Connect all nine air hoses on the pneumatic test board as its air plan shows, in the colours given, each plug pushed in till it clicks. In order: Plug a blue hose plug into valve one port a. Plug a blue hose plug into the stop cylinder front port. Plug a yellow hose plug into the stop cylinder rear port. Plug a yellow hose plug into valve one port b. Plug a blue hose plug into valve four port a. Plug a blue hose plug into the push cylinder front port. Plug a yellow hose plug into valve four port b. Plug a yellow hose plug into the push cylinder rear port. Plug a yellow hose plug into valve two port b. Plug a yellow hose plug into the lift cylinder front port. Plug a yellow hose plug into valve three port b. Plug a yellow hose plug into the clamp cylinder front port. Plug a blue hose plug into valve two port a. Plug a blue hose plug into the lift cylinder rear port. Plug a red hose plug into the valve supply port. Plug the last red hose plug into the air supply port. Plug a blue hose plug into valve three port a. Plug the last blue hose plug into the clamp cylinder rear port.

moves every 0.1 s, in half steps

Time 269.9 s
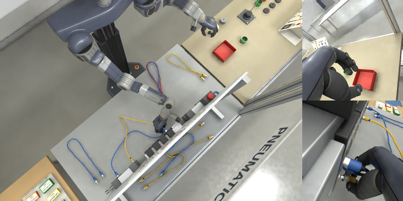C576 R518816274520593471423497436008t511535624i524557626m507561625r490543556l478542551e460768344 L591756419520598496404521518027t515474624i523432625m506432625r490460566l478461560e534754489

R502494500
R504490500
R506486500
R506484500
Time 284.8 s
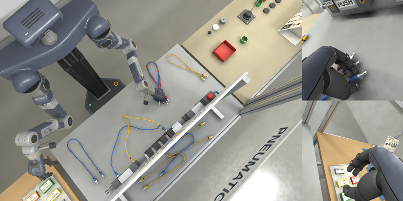C576 R364756218501598479506479402027t515526624i524568626m506568625r490540566l479539559e363781284 L514829329503599486400504503009t516463622i523439624m506440623r490460564l479461558e461782413

L500508502t499510503i501496502m500494504r500500502
Lt499505501m500493503
Lt500501500i501500500m500492504
L496506504t500498499
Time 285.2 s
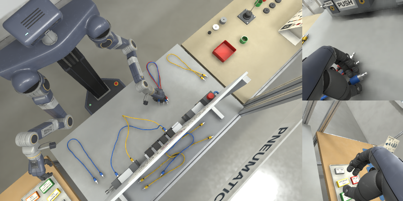C576 R364756218501598479506479402027t515526624i524568626m506568625r490540566l479539559e364781284 L514829329503599486400504503020t515472625i524435626m506439624r490460566l479461559e461782413

L494504504m500492503
Lt500499500i499500500m500493502
hold
hold
hold
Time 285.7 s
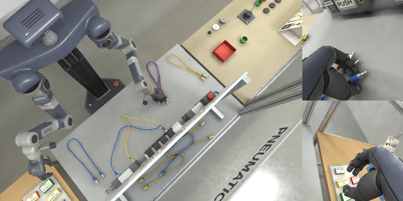C576 R364756218501598479506479402027t515526624i524568626m506568625r490540566l479539559e364781284 L513829329503599486400504503020t515471624i523436626m506435626r490460566l479461559e461783413

Lt500495500i500505500m500503501
Li500506500m500505500
Lt500495500i500506500m500506499
Lt500495500i500506500m500507499
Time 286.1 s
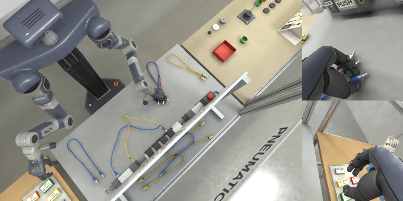C576 R364756218501598479506479402027t515526624i524568626m506568625r490540566l479539559e364781284 L513829329503599486400504503011t515467625i523441626m506440625r490460566l479461559e461783413

L498504504t501495499i500503499m500502499
Lt502485495i499507497m499506497r500500498l500500498
Lt503476490i498511495m499510495r500500497
Lt502476490m499511495l501500497
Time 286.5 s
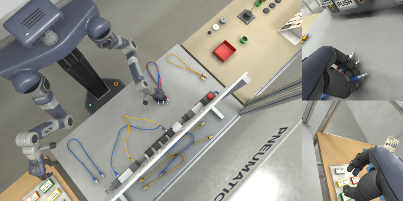C576 R364756218501598479506479402027t515526624i524568626m506568625r490540566l479539559e364781284 L513829329503599486400503503007t515464624i524442625m506441625r490460564l478461558e461783413

Lt502483494i498508497m499508497r500500497
Lt501490497i499506498m500506498r500500497l501499498
Lt500496499i499503499m500503499l500499498
L500496504r499499499
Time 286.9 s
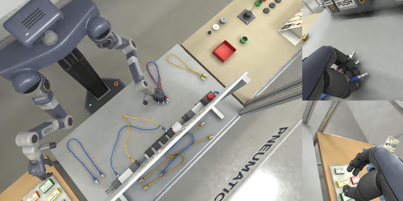C576 R364756218501598479506479402027t515526624i524568626m506568625r490540566l479539559e364781284 L513829329502599486400503503008t515465624i524442625m507441626r491460561l479460555e461782413

L498482508
L500460514t500493498i500504499m500505498r500499501l500500501
L500436518r500500501
L498440516t500496499i500502500
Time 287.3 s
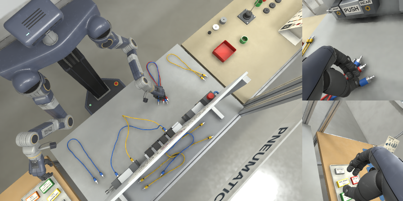C576 R365756218501598479506479402027t515526624i524568626m506568625r490540566l479539559e364781284 L513819332502599486400503503000t515458622i523446624m507445624r490459562l479460556e461782415

L498470510t500501502i500502501m500502501r500501505l500501504
Lm500502502
Lt500500501i500503500m500503501
Lt500497499m500501499r500500501
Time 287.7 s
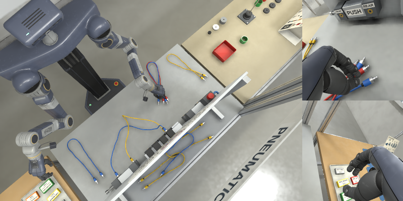C576 R365756218501598479506479402027t515526624i524568626m506568625r490540566l479539559e363781284 L513817333502599486400503503000t515459624i523448625m507448625r490460566l478461559e462781415

Lt501487495i499507498m499506497r500500498l501500499
L498496504t502483493i498508497m499507496l501500498
L502478524t501492496i499502498m500502498e506490520
L506462540t500507500i501490501m500491500r500500501l500500501
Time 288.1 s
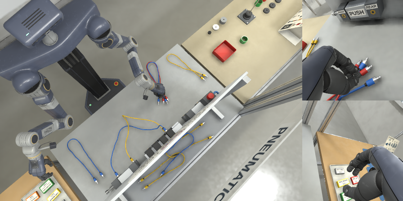C576 R365756218501598479506479402027t515526624i524568626m506568625r490540566l479539559e363781284 L514814336502599486400503503000t515456623i524448625m506448624r490460564l479461558e462780417

L506470532t500517502i501484502m500488501
Lt500518502i501489501m500487502
Li499491499m500490501
L498500500i499496499
